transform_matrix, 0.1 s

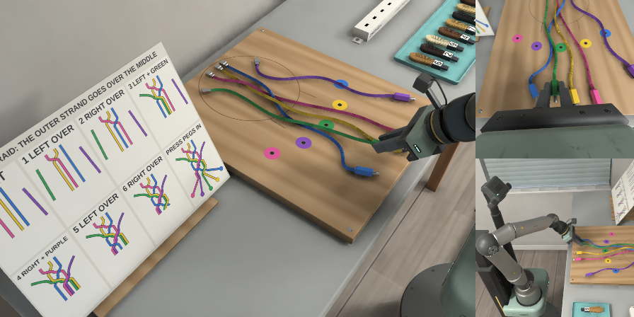R 366 172 48, 67 2 -74, 4 -100 1, 17. Camera 184 870 751, 41 -52 -75, -79 -61 0
matrix: 0.744 0.035 0.667 0.366 0.031 -0.999 0.018 0.172 0.667 0.007 -0.745 0.048; gripper: 0.017

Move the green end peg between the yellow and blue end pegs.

matrix: 0.736 0.039 0.676 0.364 0.030 -0.999 0.025 0.173 0.677 0.002 -0.736 0.023; gripper: 0.000
